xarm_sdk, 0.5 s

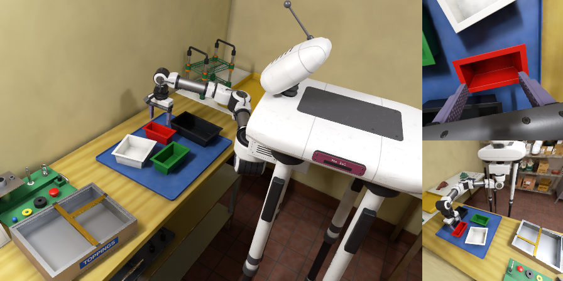R 753 -252 123, 1 1 -100, 100 -8 1, 84. Base. Camera 70 1000 1039, 25 -77 -58, -92 -38 11
arm.set_servo_cartesian([753.1, -251.9, 123.0, 179.6, -0.6, 85.6])
arm.set_gripper_position(646)
base.move(0.0, 0.0, 0.0)

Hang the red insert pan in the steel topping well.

arm.set_servo_cartesian([753.5, -251.0, 40.2, 179.7, -0.7, 85.6])
base.move(-0.1, 0.0, 0.0)
